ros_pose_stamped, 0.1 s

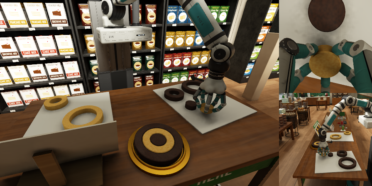R 631 287 57, 0 0 -100, 56 83 0, 50, tips 0 -34 146, 31 -10 146, 19 26 147, -19 26 146, -31 -10 146. Base. Camera 1014 -205 431, -82 32 -48, 37 93 -1
pose: {position: {x: 0.6311, y: 0.2867, z: 0.0569}, orientation: {x: 0.292, y: 0.956, z: -0.002, w: 0.001}}
gripper: {position: 0.0496}
thumb: {thumb_x: 0.0000, thumb_y: -0.0340, thumb_z: 0.1463}
index: {index_x: 0.0305, index_y: -0.0102, index_z: 0.1464}
middle: {middle_x: 0.0188, middle_y: 0.0257, middle_z: 0.1467}
ring: {ring_x: -0.0192, ring_y: 0.0263, ring_z: 0.1463}
little: {little_x: -0.0306, little_y: -0.0101, little_z: 0.1464}
base: {forward: 0.0000, left: 0.0000, turn_left: 0.000}

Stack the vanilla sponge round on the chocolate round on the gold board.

pose: {position: {x: 0.6374, y: 0.2629, z: 0.0838}, orientation: {x: 0.292, y: 0.956, z: -0.002, w: 0.000}}
gripper: {position: 0.0350}
thumb: {thumb_x: 0.0000, thumb_y: -0.0318, thumb_z: 0.1457}
index: {index_x: 0.0262, index_y: -0.0086, index_z: 0.1451}
middle: {middle_x: 0.0155, middle_y: 0.0217, middle_z: 0.1451}
ring: {ring_x: -0.0166, ring_y: 0.0223, ring_z: 0.1450}
little: {little_x: -0.0255, little_y: -0.0086, little_z: 0.1450}
base: {forward: -0.0001, left: -0.0001, turn_left: 0.000}
